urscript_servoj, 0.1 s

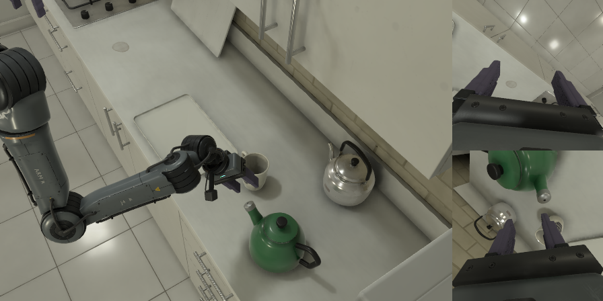R joints -18 12 53 113 -45 -68 -20, 297 -636 210, 33 -47 -82, -31 77 -56, 48. L joints 112 42 -120 102 -72 13 147, 498 262 361, 0 0 -100, 0 100 0, 94. Torso joints 772. Base. Camera -327 -910 1215, 55 29 -78, 47 -88 0
servoj([-0.3181, 0.2025, 0.9249, 1.9669, -0.7854, -1.1922, -0.3578]) # right
rq_move(124) # right
servoj([1.9622, 0.7315, -2.1007, 1.7738, -1.2580, 0.2305, 2.5722]) # left
rq_move(0) # left
set_torso([0.772])
set_base([0.000, 0.000, 0.0000])

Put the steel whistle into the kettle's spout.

halt
